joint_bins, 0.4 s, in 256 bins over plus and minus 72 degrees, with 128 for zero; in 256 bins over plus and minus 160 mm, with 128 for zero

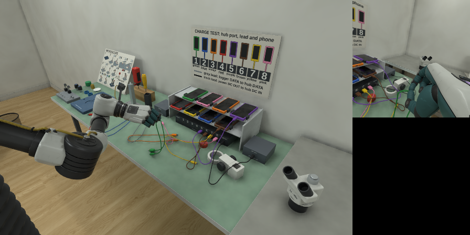R joints -14 60 100 -8 -105 137, 301 -678 972, 17 -62 -76, -55 -70 45, 0, tips 18 38 107, 19 51 108, 7 45 63, -10 43 56, -22 42 51. Torso joints 359. Base. Camera -438 -691 1442, 85 -7 -52, -11 -99 -4

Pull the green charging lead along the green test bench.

120 132 118 143 133 129 0 128 128 128 128 128 128 128 128 128 128 128 128 128 128 128 128 128 128 128
